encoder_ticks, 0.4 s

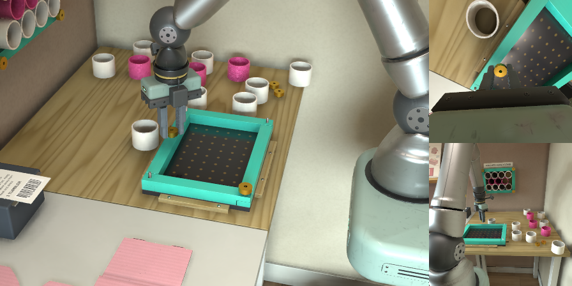R joints 12 26 16 110 -10 45 -121, 517 11 80, 0 0 -100, -75 -66 0, 25. Torso joints 476. Camera 203 1015 747, 18 -81 -55, -97 -23 3
2181,2346,2230,3300,1934,2560,669,25,476

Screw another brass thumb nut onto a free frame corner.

2136,2389,2328,3255,1861,2588,448,0,476
